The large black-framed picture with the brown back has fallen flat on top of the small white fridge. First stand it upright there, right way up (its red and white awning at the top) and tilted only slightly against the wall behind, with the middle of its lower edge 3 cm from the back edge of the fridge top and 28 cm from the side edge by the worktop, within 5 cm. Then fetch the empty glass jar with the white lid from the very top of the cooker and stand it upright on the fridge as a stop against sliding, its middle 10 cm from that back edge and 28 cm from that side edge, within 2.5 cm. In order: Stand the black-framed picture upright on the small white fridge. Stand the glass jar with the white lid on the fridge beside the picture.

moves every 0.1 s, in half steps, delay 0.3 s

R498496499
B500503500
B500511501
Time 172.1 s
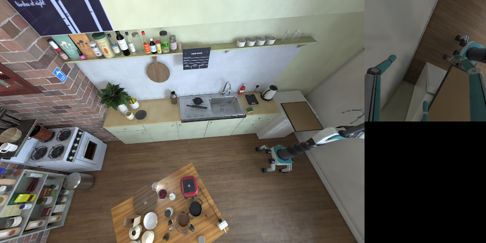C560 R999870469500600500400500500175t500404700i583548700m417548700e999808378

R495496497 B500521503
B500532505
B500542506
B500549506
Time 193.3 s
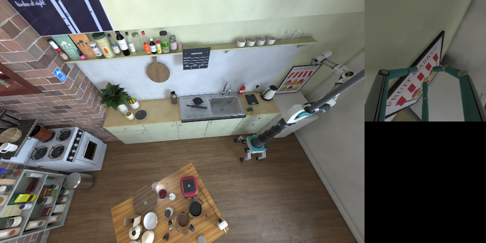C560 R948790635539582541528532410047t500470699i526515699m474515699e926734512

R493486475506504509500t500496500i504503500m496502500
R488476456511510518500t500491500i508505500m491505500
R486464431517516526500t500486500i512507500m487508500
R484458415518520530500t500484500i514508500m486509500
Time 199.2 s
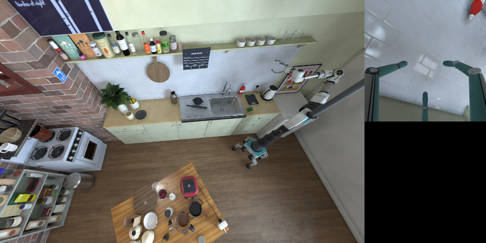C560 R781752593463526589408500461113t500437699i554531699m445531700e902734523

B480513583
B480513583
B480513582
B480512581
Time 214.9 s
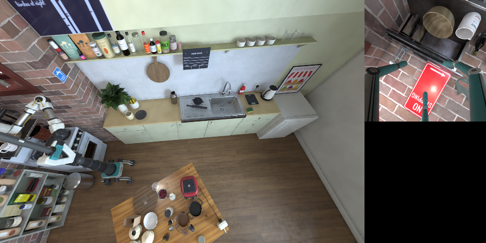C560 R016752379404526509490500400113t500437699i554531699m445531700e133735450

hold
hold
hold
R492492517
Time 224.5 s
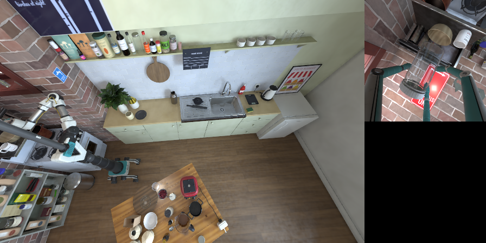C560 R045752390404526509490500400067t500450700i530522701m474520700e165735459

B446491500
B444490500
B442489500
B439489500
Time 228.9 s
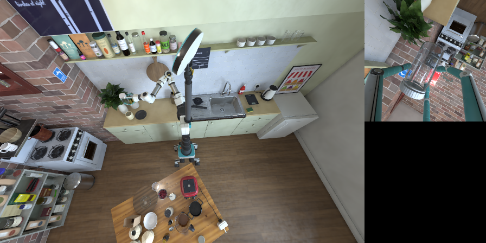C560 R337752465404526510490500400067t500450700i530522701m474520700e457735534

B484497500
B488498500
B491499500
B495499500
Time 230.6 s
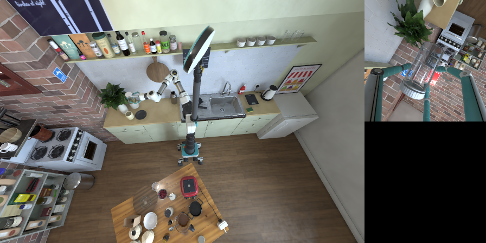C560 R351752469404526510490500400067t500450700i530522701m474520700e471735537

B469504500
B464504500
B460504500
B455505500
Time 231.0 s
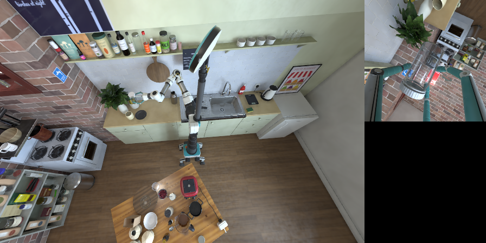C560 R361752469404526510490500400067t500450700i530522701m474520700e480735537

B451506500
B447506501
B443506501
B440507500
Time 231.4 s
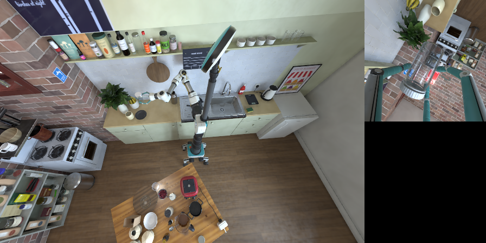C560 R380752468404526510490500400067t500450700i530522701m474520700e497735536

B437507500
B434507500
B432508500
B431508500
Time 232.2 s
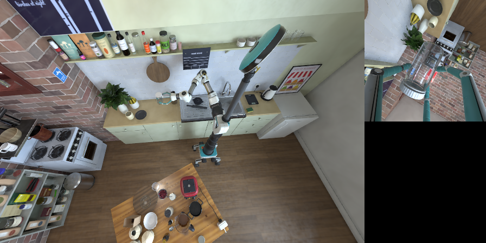C560 R436752465404526509490500400067t500450700i530522701m474520700e552735534

B428508501
B429508501
B430508500
B432508500
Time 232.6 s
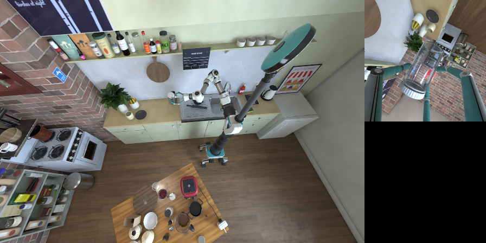C560 R469752464404526509490500400067t500450700i530522701m474520700e584735533

B434508500
B436507500
B439507500
B442506500
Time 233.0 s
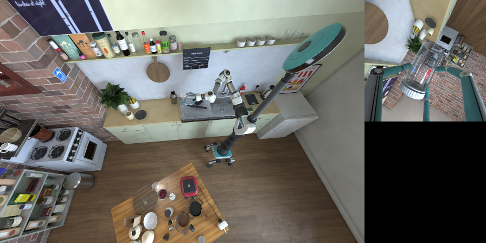C560 R500752463404525509490500400067t500450700i530522701m474520700e615735532

B446506500
B450505500
B455505500
B459505500
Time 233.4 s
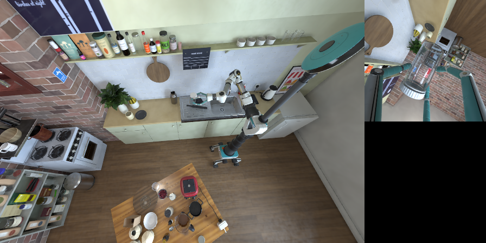C560 R526752462404526509490500400067t500450700i530522701m474520700e643735531

B463505500
B468504500
B474503500
B479502500
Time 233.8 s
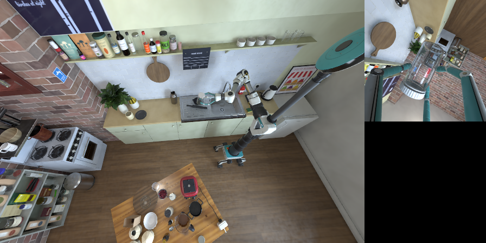C560 R546752462404526509490500400067t500450700i530522701m474520700e663735530

B485501500
B490501501
hold
hold
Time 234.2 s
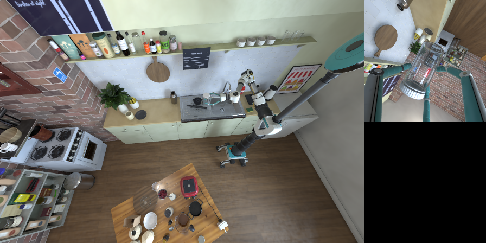C560 R557752461404526509490500400067t500450700i530522701m474520700e676735530

hold
hold
hold
hold
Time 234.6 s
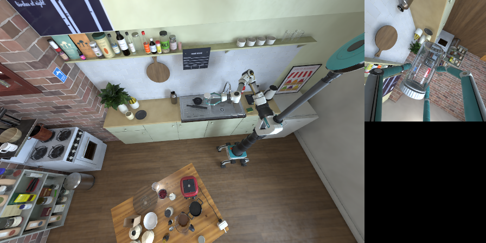C560 R558752461404526509491500400067t500450700i530522701m474520700e678735530

B496499496
B489497488
B480495479
B471493470
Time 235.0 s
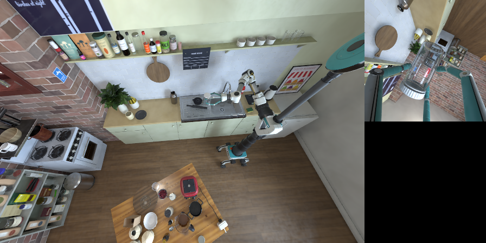C560 R559752461404526509490500400067t500450700i530522701m474520700e678735530

B462492461
B455491452
B449490445
B443489440
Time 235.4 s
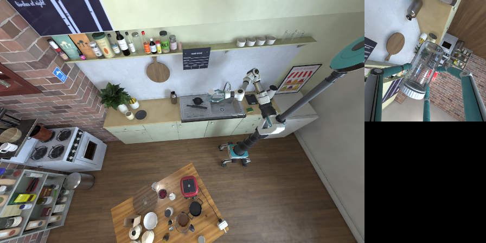C560 R573752476405526516483500401067t500450700i530522701m474520700e694736536

B438488435
B435488432
B434488430
B433488429
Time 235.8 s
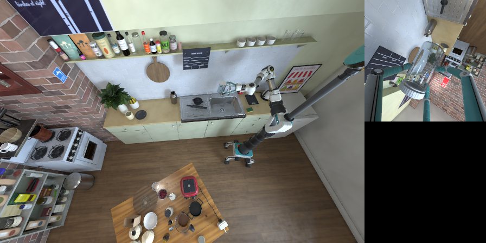C560 R611752508409526533466500406067t500450700i530522701m474520700e738736545

B434488430
B436488432
B440488436
B444489441
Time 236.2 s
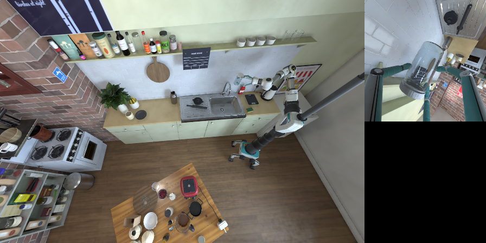C560 R672752540419526553445500417067t500450700i530522701m474520700e810735543

B450490447
B457491454
B465493462
B473494471
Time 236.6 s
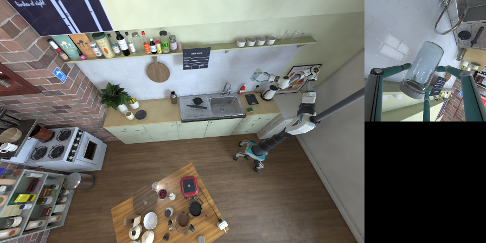C560 R717752552429525566432500427067t500450700i530522701m474520700e848735535

B482496480
B491498490
hold
hold
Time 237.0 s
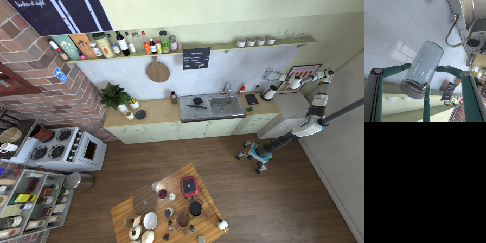C560 R747751556437525573424500435067t500450700i530522701m474520700e878735524

hold
hold
hold
hold
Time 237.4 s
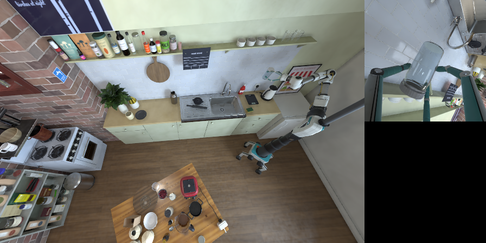C560 R749752556438526574423500436067t500450700i530522701m474520700e882735522

hold
hold
hold
R505498497
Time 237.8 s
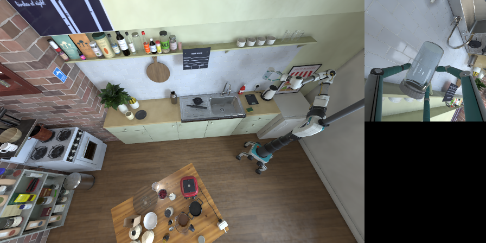C560 R749752556438526574423500436067t500450700i530522701m474520700e883735522

R522508505500504500500
R545522513500508500500
R570534523500510500500
R589542531500512500500
R603552537500516500500
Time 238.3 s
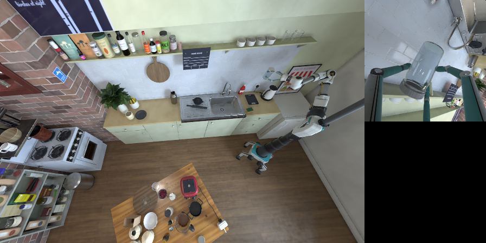C560 R751753557439526575423500437067t500450700i530522701m474520700e884736522

R612558541500518500500
R619564545500520500500
R624566546498520501500
R626566546498520499500
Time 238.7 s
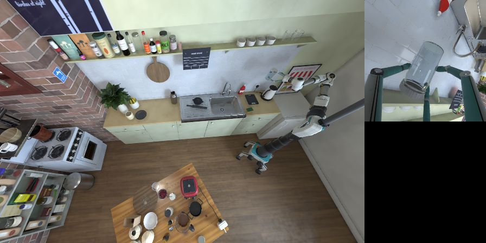C560 R767761564445526579418500443067t500450700i530522701m474520700e895746523

R626566546499520498500
R624566546499520498500
R624566546500520500500e560670445
R624566546500522500500e558662431
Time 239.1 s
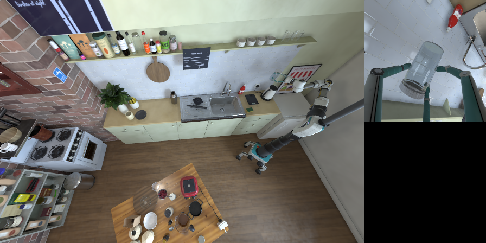C560 R790773573454527585412499452067t500450700i530522701m474520700e909768522

R626566548500522500500e551646420
R626564548500522500500e547636411
R626564548500520500500e538618407
R626564548499520498500
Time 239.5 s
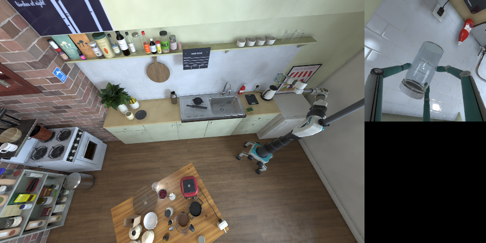C560 R812785583464527589407499463067t500450700i530522701m474520700e920797514

R626566548499520498500
R626568546500522500500
R625570542500522500500
R621578535500522500500
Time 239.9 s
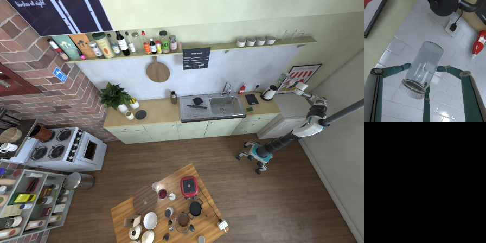C560 R835797592475528593403499474067t500450700i530522701m474520700e927818500

R619584527500522500500
R616592517500522500500e508552411
R613596514499522498500
R612596510499522498500
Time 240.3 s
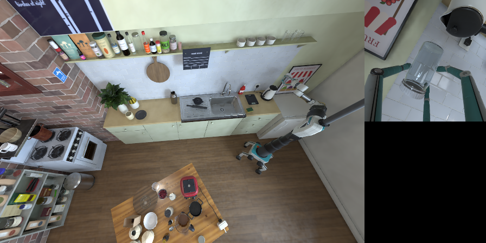C560 R857810600487528595401499486067t500450700i530522701m474520700e931831484

R612598510500522500500
R612598510498522501500
R612600510498522501500
R612598510500524500500
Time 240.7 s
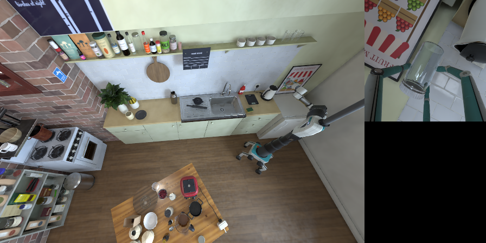C560 R879828603499529596400499499067t500450700i530522701m474520700e931840469

R612600510499524498500
R610598510499522498500
R610598510498522499500
R610600510498522501500
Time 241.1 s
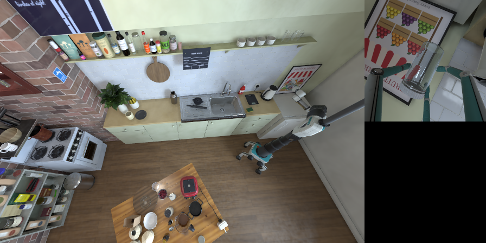C560 R900845605512529595401499513067t500450700i530522701m474520700e928848458

R610598510500524500500
R606598511500524500500
R599596513500524500500
R583596517498518499500
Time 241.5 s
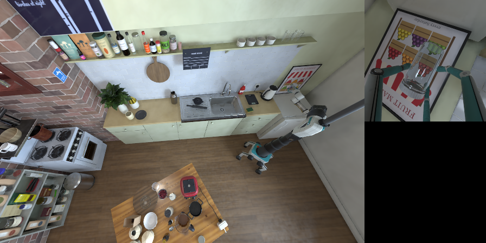C560 R920863607524530592403499526067t500450700i530522701m474520700e922855453

R568594522499512498500
R548590525
R531584525
R521574524
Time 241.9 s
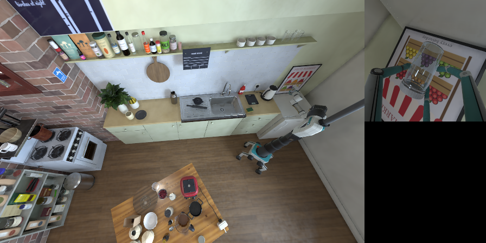C560 R938881610536531588407500538067t500450700i530522701m474520700e912862454

R512562522
R507550517
R504538514
R502522508
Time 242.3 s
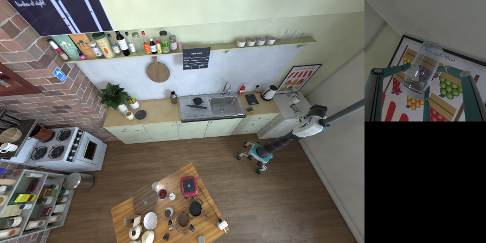C560 R944896615537530588408500539067t500450700i530522701m474520700e902866461

hold
hold
R499494496
hold
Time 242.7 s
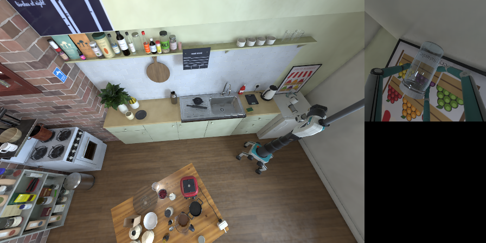C560 R945903618537530588408500539067t500450700i530522701m474520700e894869467

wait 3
R498494499
hold
hold
R499496496
R499500496
R499506496
R499508496
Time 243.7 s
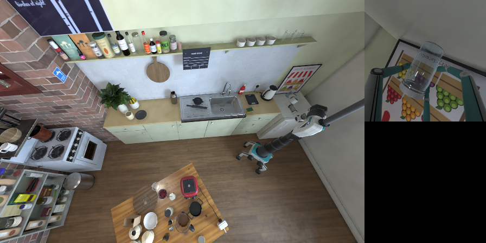C560 R945903618537530588408500539067t500450700i530522701m474520700e894869467

R499510496
R499510496
R499508498
R499512496
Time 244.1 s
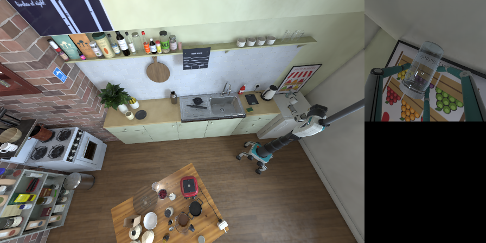C560 R945905618537530588408500539067t500450700i530522701m474520700e892869468

R499494496
hold
hold
hold
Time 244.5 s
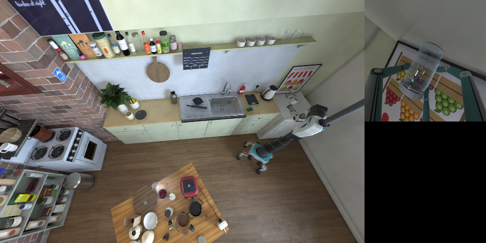C560 R945906618537530588408500539067t500450700i528522700m473520700e889870469

hold
hold
Rt500479500i516509500m483510500
Rt500475499i519511500m480511501
Rt500475498i521512500m479513501
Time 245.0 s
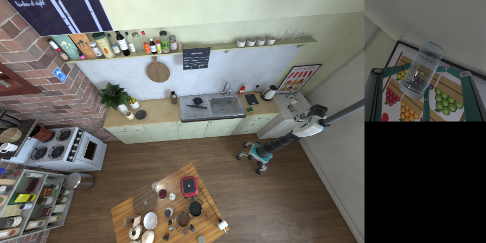C560 R945905618537530588408500539067t500450700i529522701m473520700e891869468

Rt500481498i507503499m490505499
Rt500492500i498496499m500497499
Rt500499501i495493499m503495499
Rt500504501m503496500
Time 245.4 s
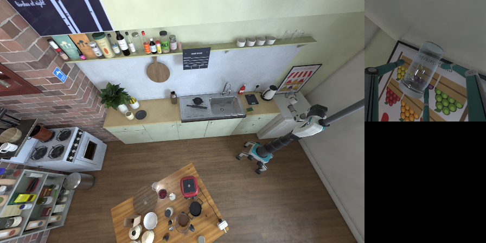C560 R945905618537530588408500539111t500426699i547532701m454531701e891869468

Rt500503501m502498500
Rt500502500
Ri500499500m501499500
hold
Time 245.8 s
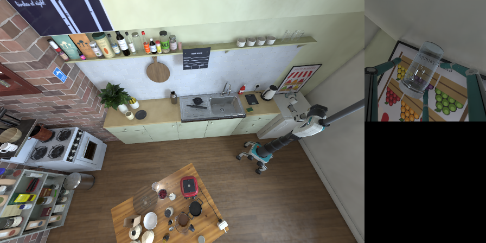C560 R945905618537530588408500539110t500420699i545527699m455527700e891869468

hold
R491490480
R483486459
R473480435
R467472420
R461464407
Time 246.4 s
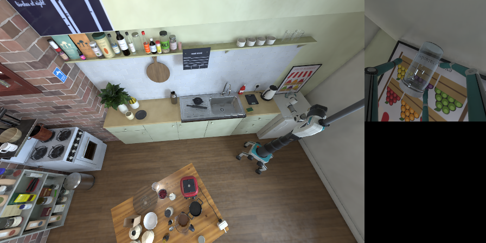C560 R944905616537531588408500539108t500422699i545526699m456526700e891870468

R458452402
R458444402
R461440407
R464442416500500500500
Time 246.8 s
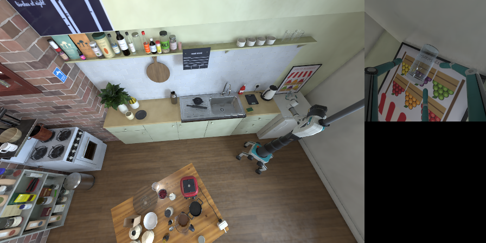C560 R938900603537531588408500539108t500422699i545526699m456526700e896871452

R469446428
R471454437
R478462448
R485474467
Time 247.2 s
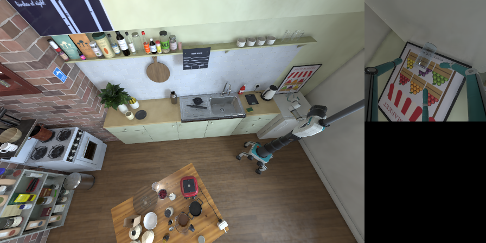C560 R932891587537531587408500539108t500422699i545526699m456526700e901869434

R492486484
hold
hold
hold
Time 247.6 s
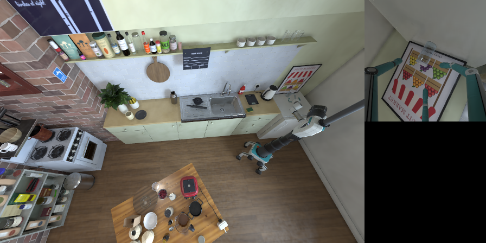C560 R928885579537531588408500539108t500422699i545526699m456526700e902867425

hold
hold
R498498501
R496500501
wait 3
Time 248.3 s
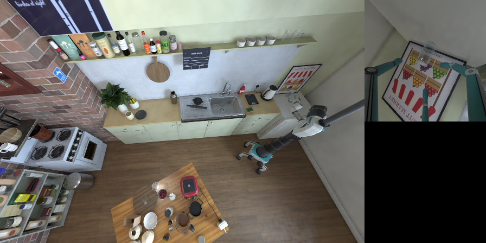C560 R928885579537531588408500539108t500422699i545526699m456526700e902867425

hold
hold
hold
hold
